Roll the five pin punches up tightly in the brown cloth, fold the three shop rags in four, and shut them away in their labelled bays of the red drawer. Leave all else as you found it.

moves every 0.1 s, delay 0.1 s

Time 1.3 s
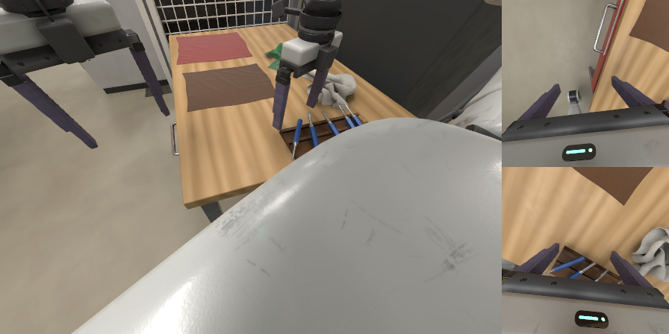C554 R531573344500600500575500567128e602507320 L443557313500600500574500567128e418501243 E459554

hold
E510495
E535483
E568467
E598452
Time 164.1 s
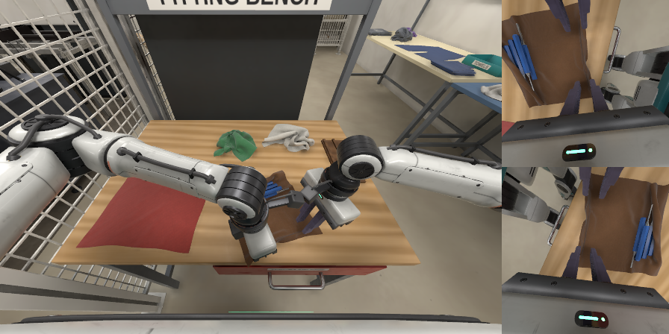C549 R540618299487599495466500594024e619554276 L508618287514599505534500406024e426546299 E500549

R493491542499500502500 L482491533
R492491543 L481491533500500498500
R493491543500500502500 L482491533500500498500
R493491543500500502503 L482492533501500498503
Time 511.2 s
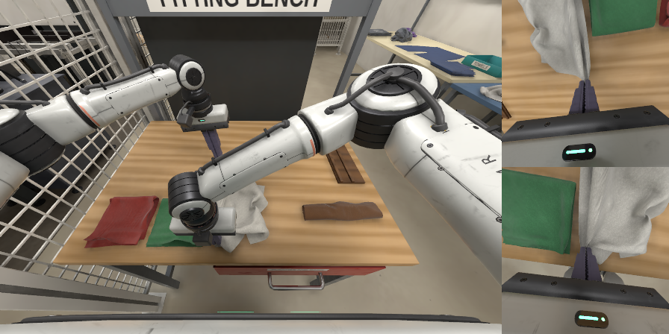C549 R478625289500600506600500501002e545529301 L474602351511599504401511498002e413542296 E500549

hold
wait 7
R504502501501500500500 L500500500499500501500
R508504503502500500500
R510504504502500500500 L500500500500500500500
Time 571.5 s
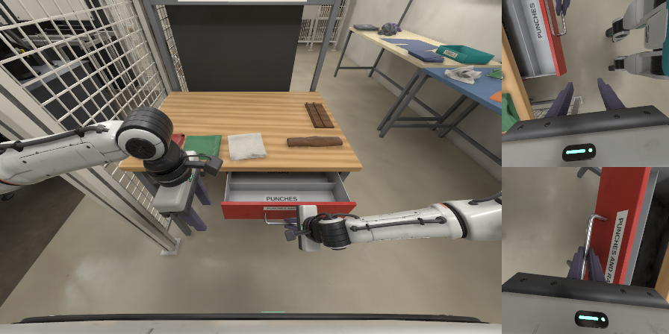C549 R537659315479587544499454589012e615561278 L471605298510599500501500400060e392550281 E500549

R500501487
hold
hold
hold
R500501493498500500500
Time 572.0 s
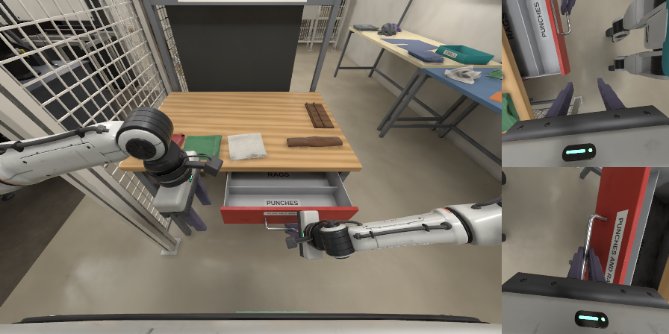C549 R537659311479587544499455589012e616561277 L471605298510599500501500400060e392550281 E500549

R500501487
R500501484498500500500
R500501484
R500501484498500500500
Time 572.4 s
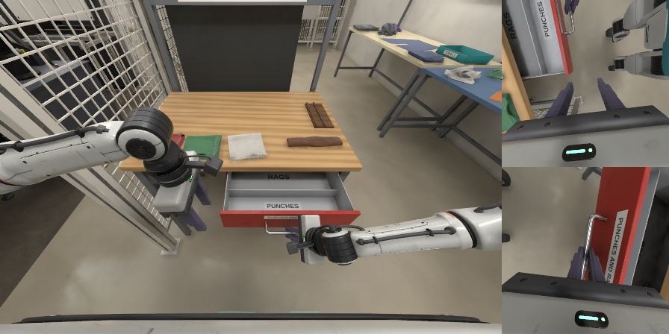C549 R537659307479588543499456590012e616562276 L471605298510599500501500400060e392550281 E500549

R500501484
R500501484498500500500
R500501484497500500500
R500501484
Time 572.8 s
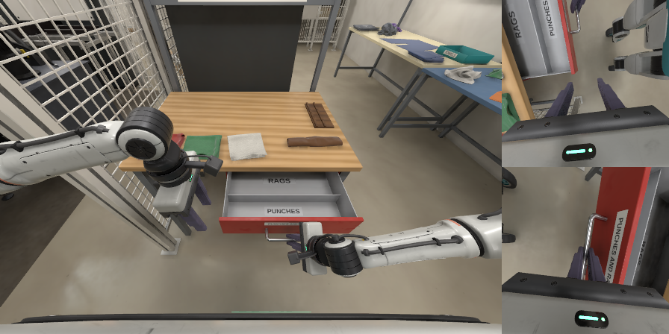C549 R537659300479589541499458591012e617563274 L471605298510599500501500400060e392550281 E500549

R500501484
R500501484498500501500
R500501484e501500499
R500501485498500500500
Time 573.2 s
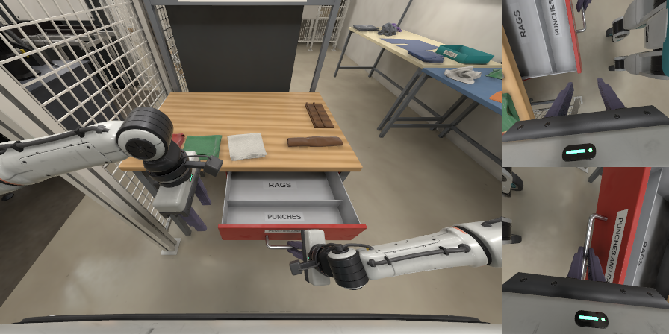C549 R537659294479589540499459591012e618564272 L471605298510599500501500400060e392550281 E500549

R500501486498500500500
R500501490
hold
hold
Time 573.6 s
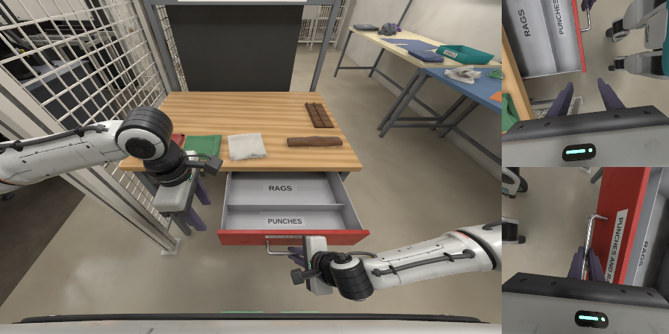C549 R537659290479590539499460592012e618565272 L471605298510599500501500400060e392550281 E500549

hold
R500501493497500500500
R500501488496500500500
R500501485495500500500
R500501486495500500500
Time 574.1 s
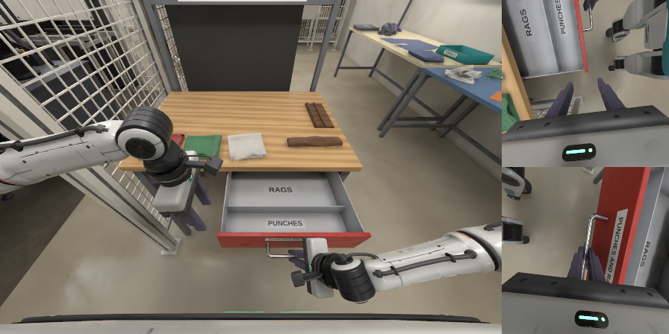C549 R537659287479591536499463593012e619565272 L471605298510599500501500400060e392550281 E500549

R500501487495500500500
R500501487495500500500
R500501486495500500500
R500501485495500500500
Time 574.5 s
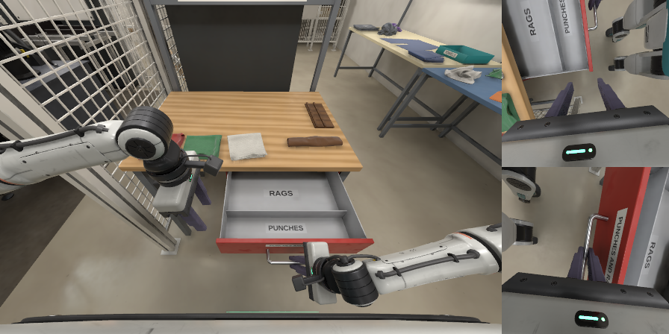C549 R538659282479593530498469595012e619564271 L471605298510599500501500400060e392550281 E500549

R500502485495500500500
R500502486495500500500
R500502486495500500500
R500502486495500500500
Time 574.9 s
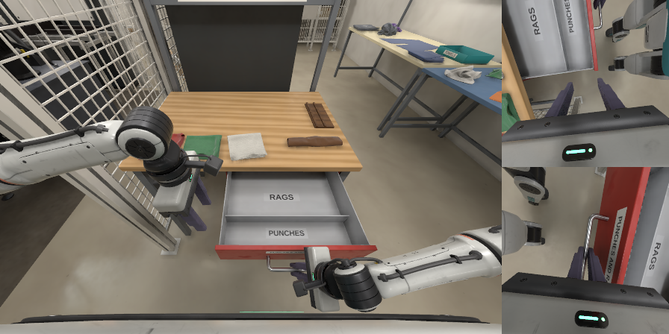C549 R538659277479595525498474597012e619565271 L471605298510599500501500400060e392550281 E500549

R500502487496500500500
R500502489496500501500
R500502489496500501500
R500502490497500500500
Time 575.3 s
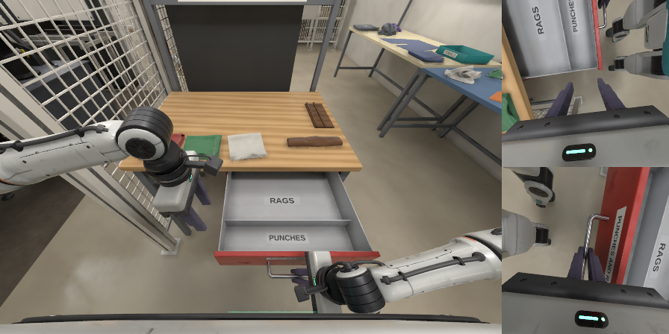C549 R538659272479596521498479598012e620565271 L471605298510599500501500400060e392550281 E500549

R500502490497500500500
R500502490497500500500
R500502492497500500500
hold
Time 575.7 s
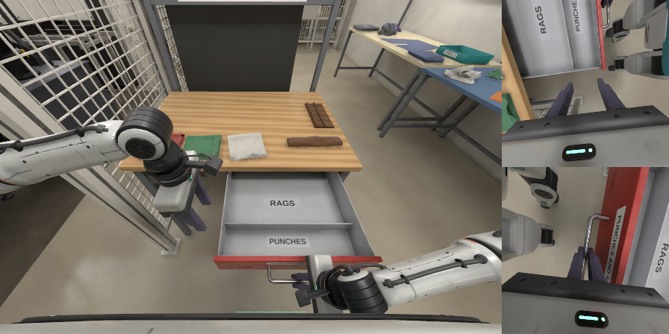C549 R538659269479596518498481598012e620565270 L471605298510599500501500400060e392550281 E500549

hold
hold
L502501515501493502500
L503501531503485503497
L504501537504483504500
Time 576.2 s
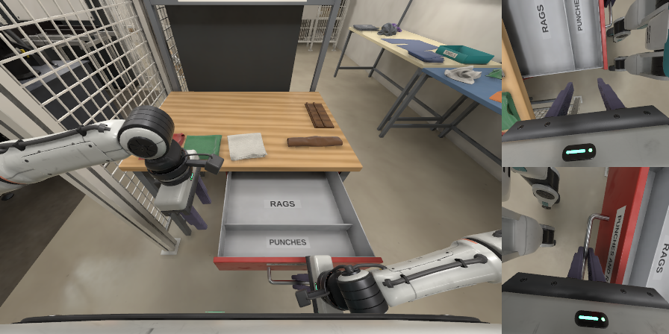C549 R538659269479596517498482598012e620565270 L472605301509600501505501400060e394550283 E500549

L504501536504483504500
L504501535504483504500
L503501535504483504500
L503501535504483504500
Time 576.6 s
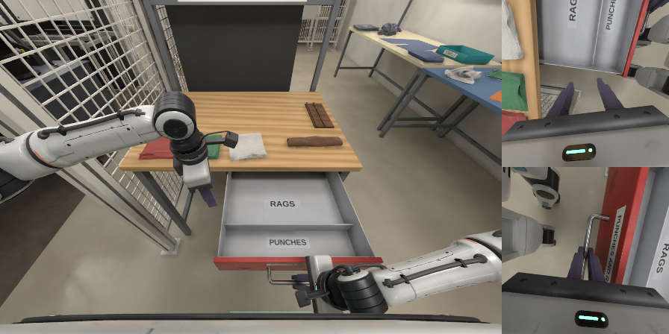C549 R538659269479596517498482598012e620565270 L473606317502600507531506405057e401549288 E500549

L504501535505483504500
L504501535505483504497
L503501535504483504500
L503501535504483504500e526493511
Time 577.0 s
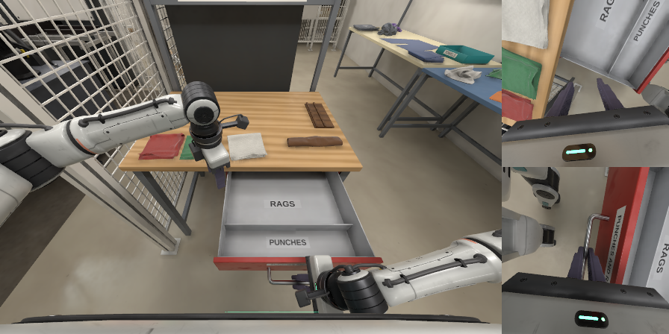C549 R538659269479596517498482598012e620565270 L475606332493599512554514417057e411548294 E500549

L504502534505483503500
L504503530506484499500
L504505525506485495500
L504506523507486494500
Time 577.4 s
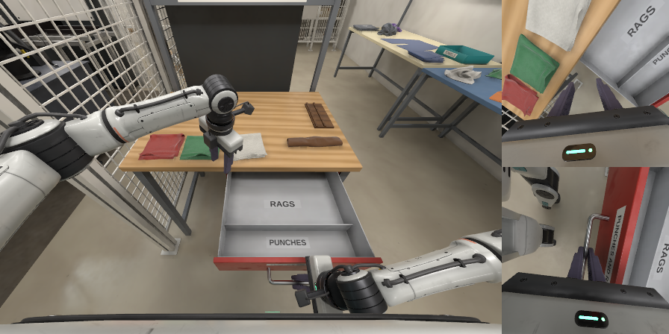C549 R538659269479596517498482598012e620565270 L476608347486598515573520435054e421547298 E500549

L505506523507486494497
L505505523507486494500
L504505523507486494500
L504506523506486494500
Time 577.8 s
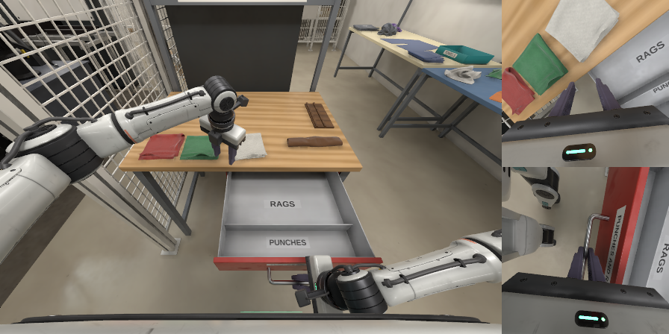C549 R538659269479596517498482598012e620565270 L478610357491597522587519455051e424550298 E500549

L504506523506486493500
L504505524507486493500
L503505524507485494497
L504505523507485494497
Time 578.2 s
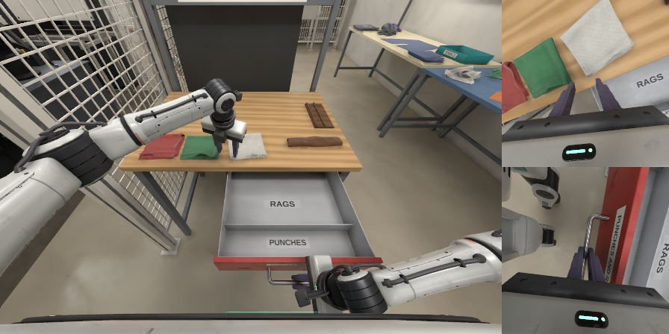C549 R538659269479596517498482598012e620565270 L479613368494596529596513477051e427552298 E500549

L504505523507486494500e509502501
L504505523507486494500e510502501
L504505523506486494500e513503501
L503506523506486494500e514503501
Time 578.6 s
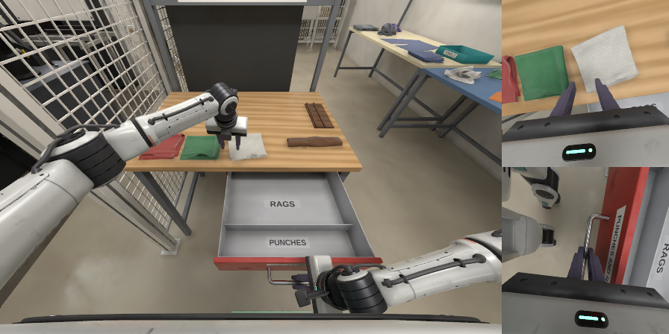C549 R538659269479596517498482598012e620565270 L481615378495593537600505500048e432554299 E500549

L502505522506487494500
L502503513504492497500
L501500504502497499500
hold
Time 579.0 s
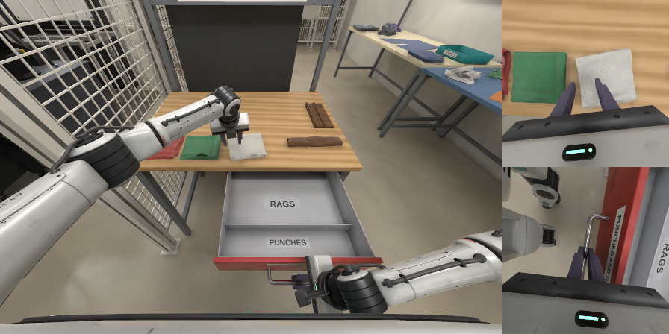C549 R538659269479596517498482598012e620565270 L482617386495590543598497519048e438554299 E500549

hold
hold
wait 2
L501499501
hold
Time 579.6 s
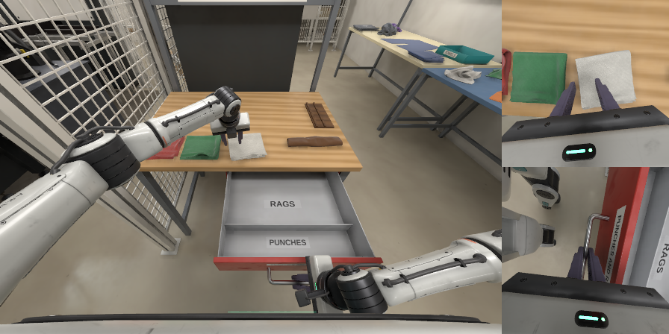C549 R538659269479596517498482598012e620565270 L482617387495590544598497519048e437554299 E500549

hold
hold
L499506504
L499512508
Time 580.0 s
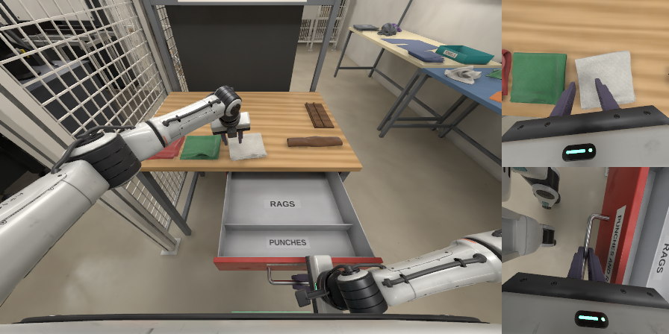C549 R538659269479596517498482598012e620565270 L482617387495590543598497519048e438554299 E500549

L500515510
L500513509
L500510506
L500507502
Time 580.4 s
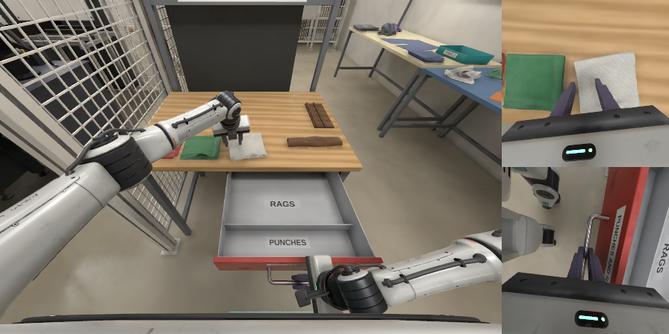C549 R538659269479596517498482598012e620565270 L482623391495590543598497519048e444556299 E500549

L500505500
L499505500
L500505500
L501505500
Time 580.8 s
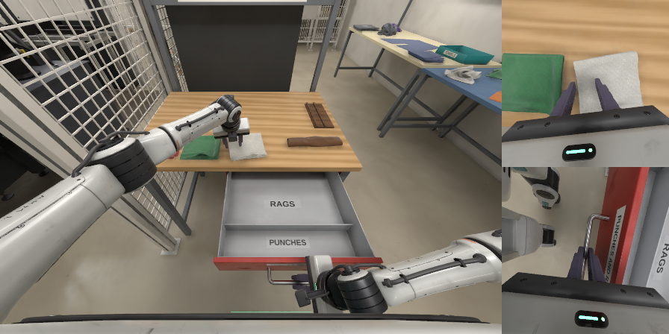C549 R538659269479596517498482598012e620565270 L481625391495590543598497519048e445557299 E500549

hold
hold
hold
L501501500500500500495
L502501500500500500491
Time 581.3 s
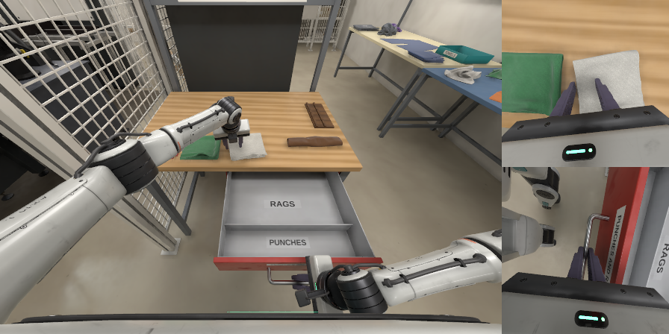C549 R538659269479596517498482598012e620565270 L482626391495590544598497519048e445557299 E500549

L503501500
L503501500500500500486
L502501501
L502501501500500500495
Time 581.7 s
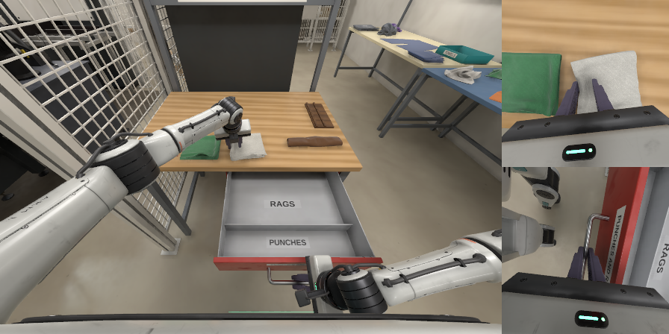C549 R538659269479596517498482598012e620565270 L483626392495590544598496519034e446557299 E500549

L502501500
L502501500500500500495
L503501500
L503501501499500501496
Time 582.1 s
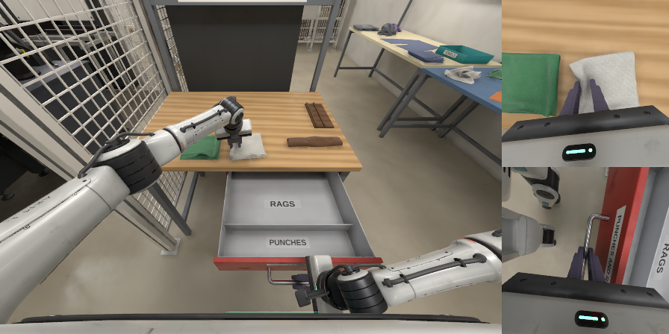C549 R538659269479596517498482598012e620565270 L484626392495590544598496519024e447557299 E500549

L503501501
L503501500500500500495
L502501500
L502501501500500500496
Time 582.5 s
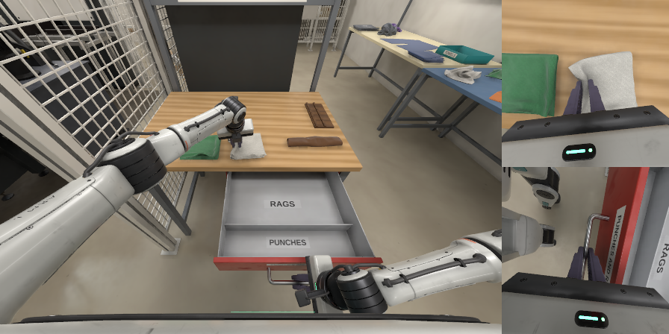C549 R538659269479596517498482598012e620565270 L485626392495590544598496519015e450556299 E500549

L503501501
L503501500500500500494
L503501500500500500494
L503502500
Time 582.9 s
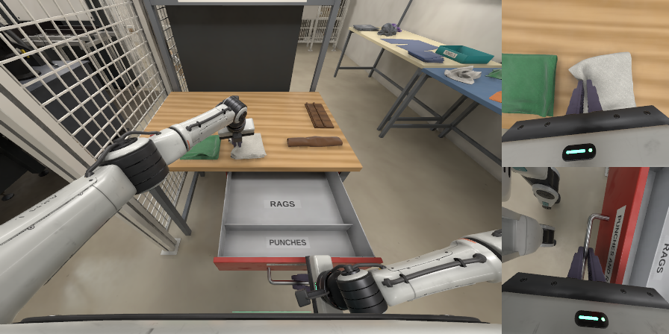C549 R538659269479596517498482598012e620565270 L486626392495590544598497519009e451556299 E500549

L503502500500500500495
hold
hold
hold
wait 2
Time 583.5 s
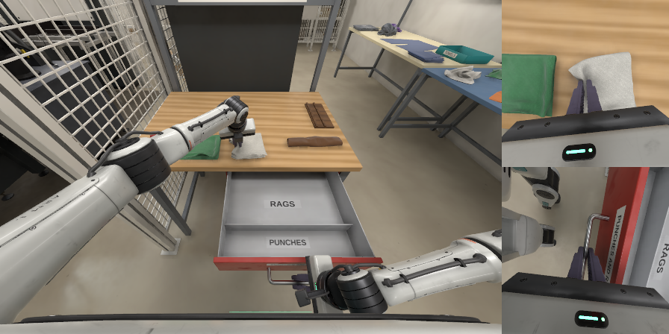C549 R538659269479596517498482598012e620565270 L486626392494590544598497519008e452556299 E500549

hold
L501499500
L501496500
L501494500
L501491500
L503488500
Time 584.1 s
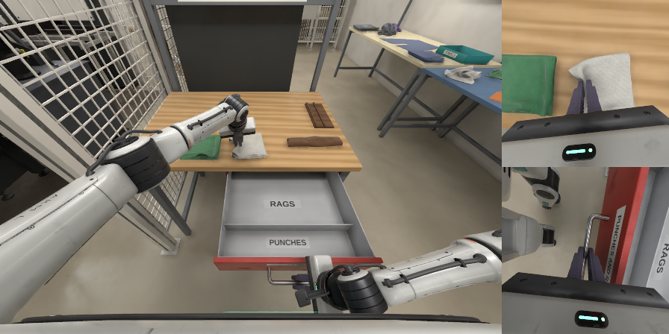C549 R538659269479596517498482598012e620565270 L487624392495590544598497519008e452555299 E500549

L505486501
L505485501
L504485501
L505485501
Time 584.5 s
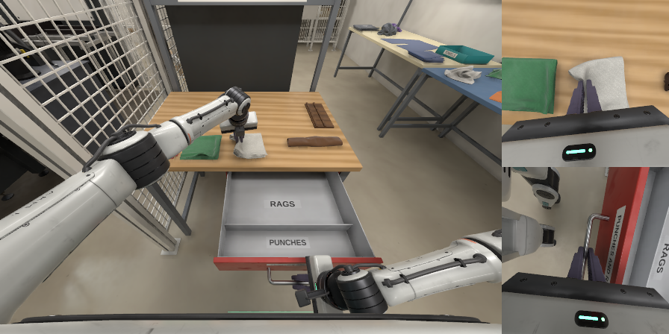C549 R538659269479596517498482598012e620565270 L488619392494590544598497519007e452553299 E500549

L504486501
L503491500
L501497500
hold
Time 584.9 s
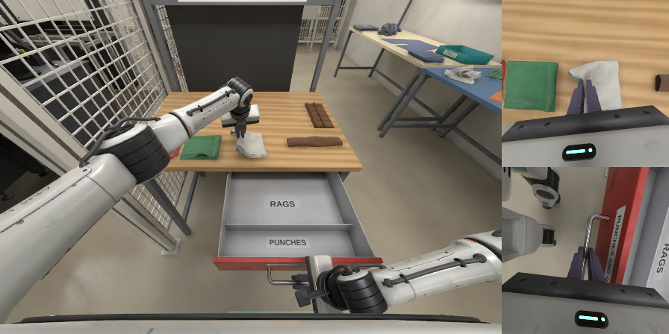C549 R538659269479596517498482598012e620565270 L490613393495590544598497519007e454550300 E500549

hold
hold
hold
hold
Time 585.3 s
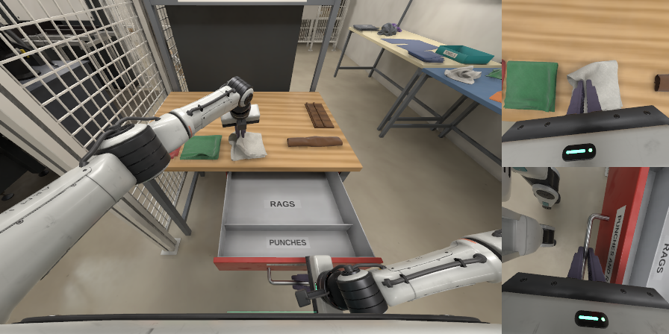C549 R538659269479596517498482598012e620565270 L490613393495590544598497519007e454550300 E500549

L497508500
L494516499
L493519498
L493518498
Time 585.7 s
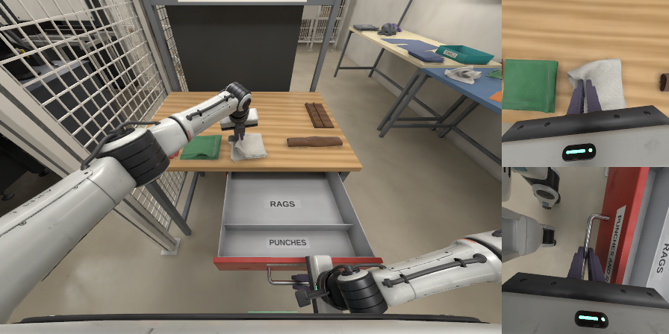C549 R538659269479596517498482598012e620565270 L488618392495590544598497519007e453552299 E500549

L495514499
L497510500
L498508500
L499507500500501500510
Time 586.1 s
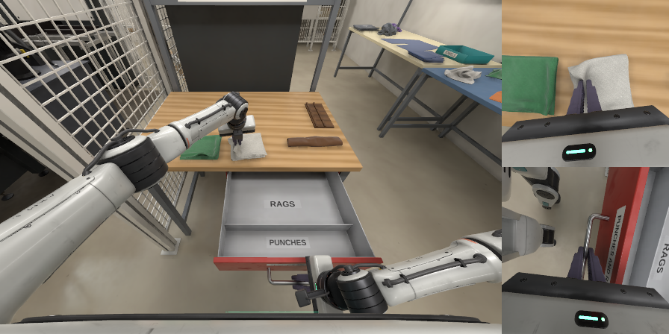C549 R538659269479596517498482598012e620565270 L486623392495590544598497519007e451555299 E500549

L498504499500501500504
L495502499500500500515
L495500499
L495500499500500500516e493498502
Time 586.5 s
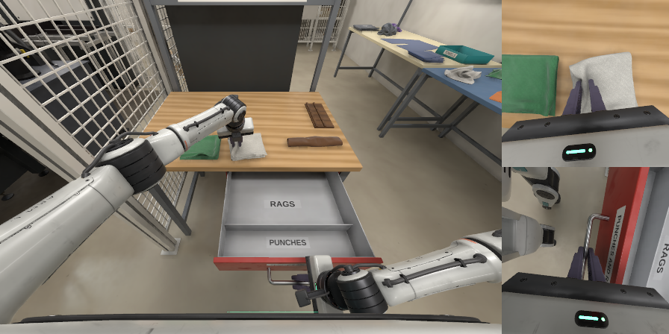C549 R538659269479596517498482598012e620565270 L485625392495590544598497519017e449557299 E500549

L495500499
L495499500500500500511
L495500499
L496500499500500500511
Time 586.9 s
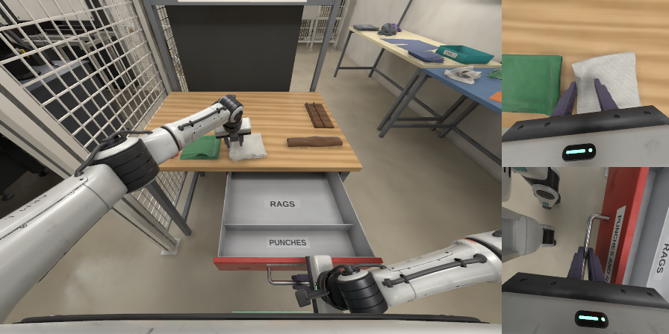C549 R538659269479596517498482598012e620565270 L482625392495590544598497518045e446556299 E500549

L495500499
L495500499
hold
hold
